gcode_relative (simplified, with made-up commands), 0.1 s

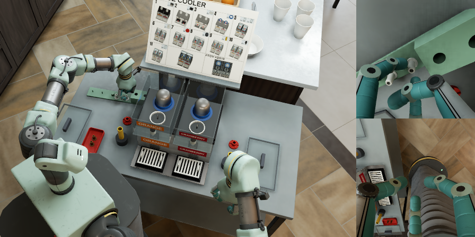R 393 -326 406, 0 -1 -100, -100 0 0, 31, tips 0 -23 147, 20 12 147, -21 12 147. L 551 439 44, 0 0 -100, 62 -78 0, 33, tips 0 -29 102, 20 -11 147, -19 -11 146. Base. Camera -34 -498 1512, 39 38 -84, 74 -67 4

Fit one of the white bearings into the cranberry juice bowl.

T1 G91 G1 X0.0 Y0.0 Z0.0 A0.0 B0.0 C0.0 S30.9
T2 G91 G1 X-0.3 Y-0.3 Z-0.5 A0.0 B0.0 C0.0 S32.6
